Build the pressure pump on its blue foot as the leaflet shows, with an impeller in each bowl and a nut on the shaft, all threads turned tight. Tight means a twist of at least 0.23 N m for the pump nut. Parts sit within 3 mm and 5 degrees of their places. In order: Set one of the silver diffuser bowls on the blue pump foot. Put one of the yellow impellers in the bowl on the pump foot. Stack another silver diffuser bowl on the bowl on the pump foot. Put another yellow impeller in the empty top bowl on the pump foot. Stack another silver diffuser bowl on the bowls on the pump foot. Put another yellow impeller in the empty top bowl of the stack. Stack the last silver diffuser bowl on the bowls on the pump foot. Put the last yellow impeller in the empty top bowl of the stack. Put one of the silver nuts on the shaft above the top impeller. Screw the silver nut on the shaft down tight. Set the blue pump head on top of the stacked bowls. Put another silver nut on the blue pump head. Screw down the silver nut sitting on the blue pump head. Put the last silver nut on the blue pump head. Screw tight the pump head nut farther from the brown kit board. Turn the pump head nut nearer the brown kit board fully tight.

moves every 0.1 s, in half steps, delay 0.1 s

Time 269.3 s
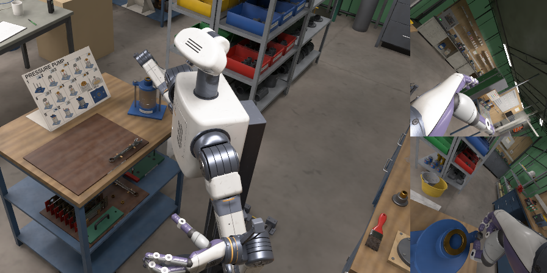C539 R475786693506600494569500572013t517527607i518566608m506544565r490542558l478541552e505762616 L499681382410485540541497591096t515512623i521394624m504394625r487393622l472396602e557765419

R501500503500428500500m500500506r500499505l501500504e577498485
R499502502500436500500r500500504
R499500502500450500500r500500502l500500502
R500500500499470502500m500500502r500500502
R500500500m500500501
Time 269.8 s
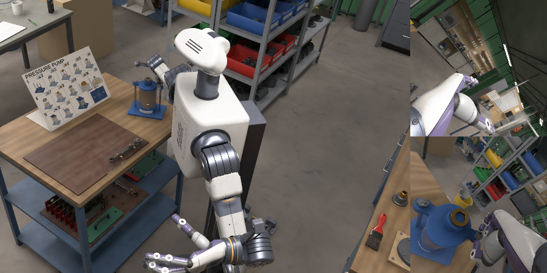C539 R475785694509600499518499598013t517527606i517567608m506544573r490541564l479540558e521762612 L499681382410485540541497591096t515512623i521394624m504394625r487393622l472396602e557765418

hold
Rl500499501
Rr500500501
R496500501
R482500503l501500500
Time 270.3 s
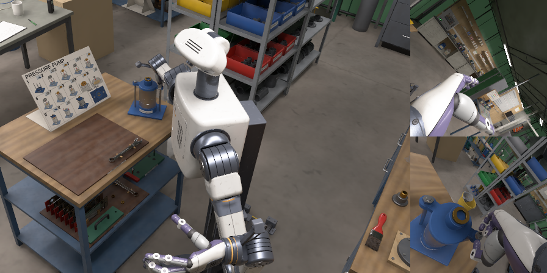C539 R475785694508600499513500599013t517527606i517567608m506544574r490540566l478539559e522762612 L499681382410485540541497591096t515512623i521394624m504394625r487393622l472396602e557765418

R477500492
R482502473
R497502472
R511500493
R521500507
